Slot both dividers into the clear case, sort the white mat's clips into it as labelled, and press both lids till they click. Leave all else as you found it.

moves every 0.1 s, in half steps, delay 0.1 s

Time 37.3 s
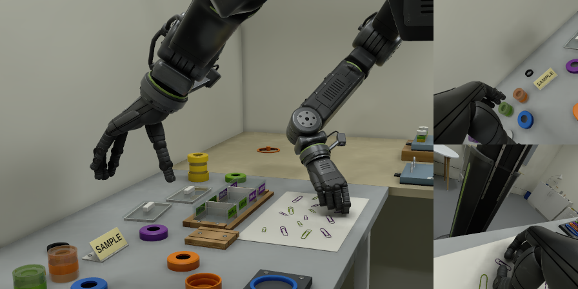C512 R562602540519598500519496402005t515527590i515552592m505537562r492534555l482533550e595516596 L471556452500600500592500461081t513510603i518411604m503410605r489410602l476412586e518484377

Ri500495500
Rt500503500i501495500
Ri501495500
Rt500498500i500499499
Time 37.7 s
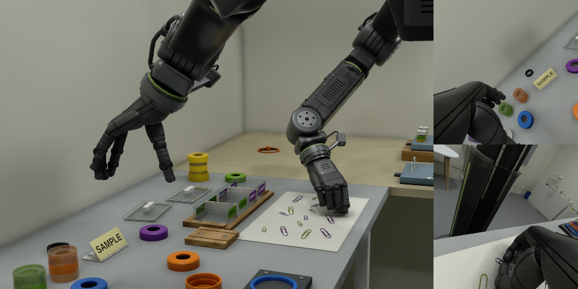C512 R562602540519598500519496402000t515531590i515547592m505537562r492534555l482533550e595516596 L471556452500600500592500461081t513510603i518411604m503410605r489410602l476412586e518484377

Rt500501499i500498498m500500499
R503502501t500503498i500496497m500500497r500500498l501500498
R503498501
R503490501i501496498m500500497r500500497e495490504
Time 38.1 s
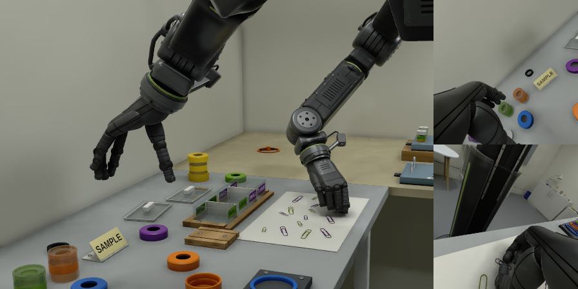C512 R562602540519598500519496402000t514530590i516546592m505537561r492534555l482533549e595516596 L471556452500600500592500461081t513510603i518411604m503410605r489410602l476412586e518484377

R501478502500506500500t501504499m500500497l500500498
R500462500500514500500r500500498
R487452506500532500500t501503499i500498499m500500497r500500498l500500498
R462446513500550500500l500501499
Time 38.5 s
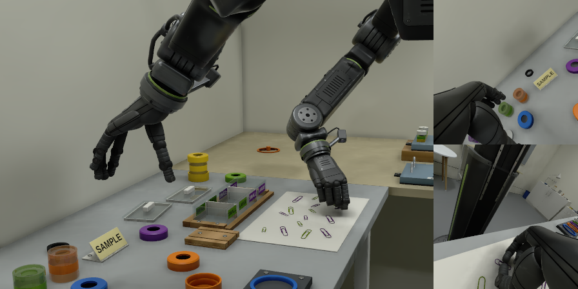C512 R562599540519598499516496401000t514530590i516546592m506537557r492533552l482533547e596514598 L471556452500600500592500461081t513510603i518411604m503410605r489410602l476412586e518484377

R438452523500566500500m500500499r499501499
R418466528500576500500m500500501
R407482533500580500500
R403492533498580501500t500504498i500497499r500501500
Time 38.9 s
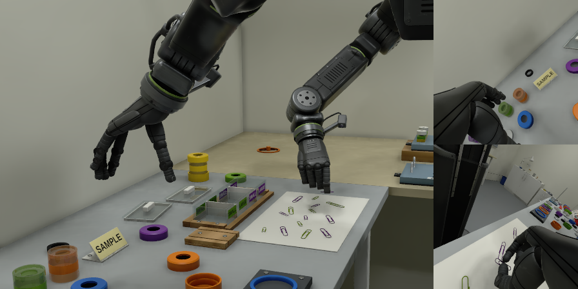C512 R554591543518598494483497402000t515530591i516546592m506537556r491534550l482534546e600509601 L471556452500600500592500461081t513510603i518411604m503410605r489410602l476412586e518484377

R402498535498580501500r500501499e491500500
R401500534501580502500i501496498m500500499l500500499
R401502534501580502500t501505498i501495498
R401500534501580502500m500501498r500501499l500501499
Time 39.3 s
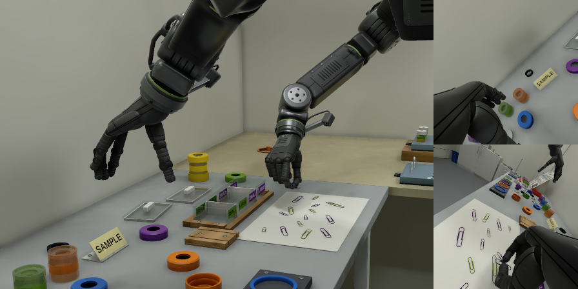C512 R537590548513598486440497420000t514530590i516546592m506537556r491535550l482534545e600509601 L471556452500600500592500461081t513510603i518411604m503410605r489410602l476412586e518484377

R403500533501578502500r500501499
R404500532501578502500
R413500526501570502500
R427500523501556502500
